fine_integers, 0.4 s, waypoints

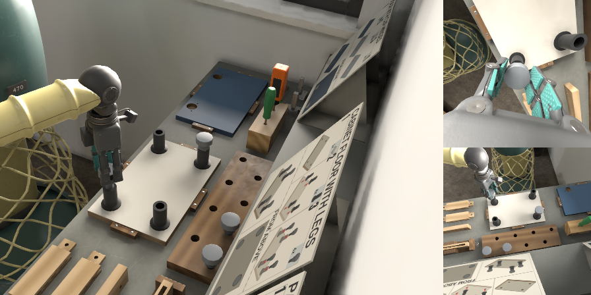R 612 -38 136, 1 0 -100, 91 -42 1, 45. Camera 1275 -552 894, -43 64 -63, 79 61 9
61240,-3809,13633,26407,16952,61,4517

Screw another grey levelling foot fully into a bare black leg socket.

61246,-3874,12530,27117,15811,53,3540
